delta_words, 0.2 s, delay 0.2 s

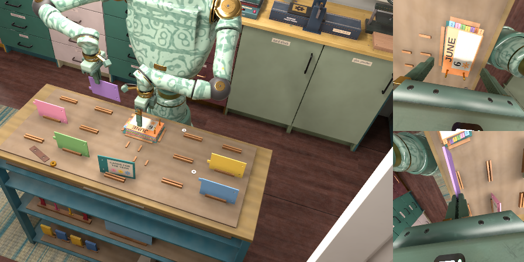R -327 965 1196, 6 100 6, -38 8 -92, 3. L -117 1057 1100, 0 100 1, 33 -1 94, 110. Base. Camera 1166, 7 72 69, 100 -10 0

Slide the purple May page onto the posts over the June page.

R right 61 up 2 near 71 tipaway 18 cw 19 tipright 15 close 3 L up 46 near 23 tipnear 15 cw 20 tipleft 9 B500500500
